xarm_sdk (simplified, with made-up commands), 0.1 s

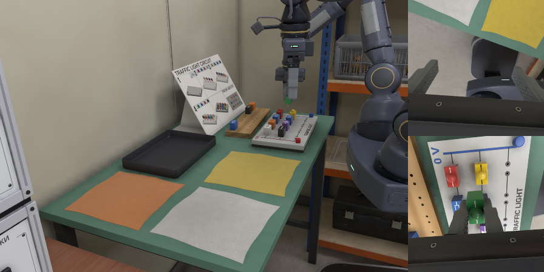R 365 -379 130, 0 0 -100, -98 21 0, 21. L 369 210 323, 0 0 -100, 0 -100 0, 110. Base. Camera 390 1112 550, 21 -91 -37, -98 -20 -4
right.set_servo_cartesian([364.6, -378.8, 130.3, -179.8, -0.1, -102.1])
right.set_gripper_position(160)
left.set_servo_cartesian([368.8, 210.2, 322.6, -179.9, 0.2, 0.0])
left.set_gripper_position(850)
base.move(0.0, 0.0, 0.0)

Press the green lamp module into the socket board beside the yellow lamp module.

right.set_servo_cartesian([324.2, -387.9, 128.7, -180.0, -0.1, -102.1])
right.set_gripper_position(0)
left.set_servo_cartesian([368.8, 210.1, 322.6, -179.9, 0.1, 0.0])
